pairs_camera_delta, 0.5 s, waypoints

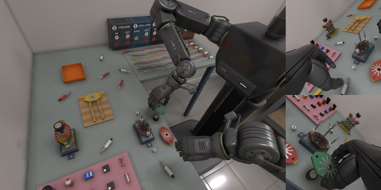R 73 49 669, -10 67 73, -90 25 -35, 48, tips 13 8 105, 18 69 105, 4 70 105, -11 65 102, -23 65 92. L 133 168 471, -9 47 88, 100 7 6, 15, tips 12 -20 105, 12 -59 105, 5 -37 62, -8 -34 56, -18 -33 50. Base. Camera 619, 9 -67 -73

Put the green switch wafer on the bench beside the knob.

R: position x=-6 y=+49 z=+53 rotation rx=+0.0 ry=+0.0 rz=-0.1 grip=-15 thumb thumb_x=+0 thumb_y=+9 thumb_z=+0 index index_x=-1 index_y=-5 index_z=+0 middle middle_x=+0 middle_y=-3 middle_z=+0 ring ring_x=+0 ring_y=-2 ring_z=+0 little little_x=+0 little_y=+0 little_z=+0 | L: position x=+0 y=+0 z=+0 grip=-1 thumb thumb_x=+0 thumb_y=+0 thumb_z=+0 index index_x=+0 index_y=+0 index_z=+0 middle middle_x=+0 middle_y=+0 middle_z=+0 ring ring_x=+0 ring_y=-1 ring_z=-1 little little_x=+0 little_y=+0 little_z=+0 | base forward=+0 left=+0 turn_left=+0.0
